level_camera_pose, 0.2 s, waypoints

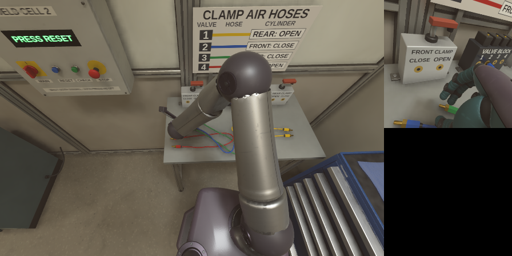R -21 674 497, -14 91 40, 64 -23 74, 24, tips 15 27 124, 23 66 125, 6 66 126, -10 40 66, -22 39 60. Base. Camera 761, 0 84 54, 100 0 0
R495669374486591540564477574024t500500500i500500500m500500500r500500500l500500500 B500500500

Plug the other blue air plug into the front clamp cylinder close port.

R494674370484590539544471585023
